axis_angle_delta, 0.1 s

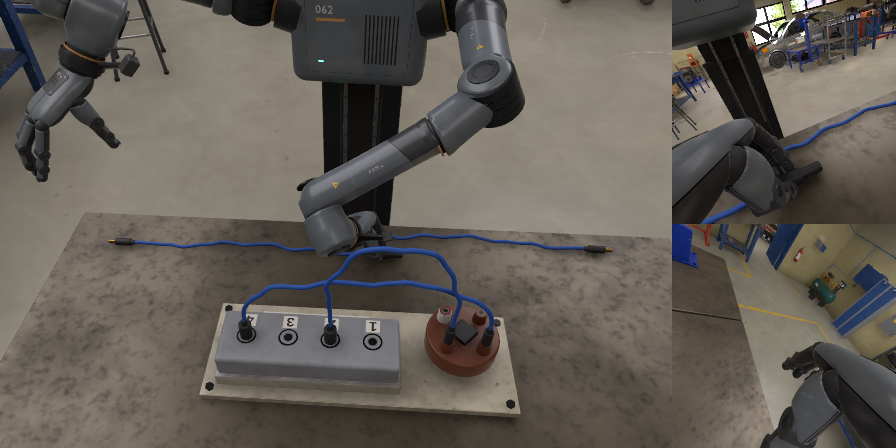R 553 -409 327, 0 -1 -100, 71 -71 0, 96, tips 17 -13 122, 29 106 123, 6 107 125, -18 107 121. L 423 75 22, -8 36 -93, 100 4 -7, 12, tips 17 -31 123, 25 -60 125, 6 -61 125, -13 -40 61. Base. Camera 1186 77 856, -70 -8 -71, -11 99 0

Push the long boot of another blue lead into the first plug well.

right position: 0.0 0.0 0.0
left position: 0.0 0.0 0.5; rotation: -0.51 -0.32 0.80 0.1; gripper: 0.0; thumb: 0.5 -3.6 -1.7; index: -0.2 1.9 -0.8; middle: 0.0 2.1 -1.1; ring: 0.0 0.0 -0.2
base: 0.0 0.0 0.0
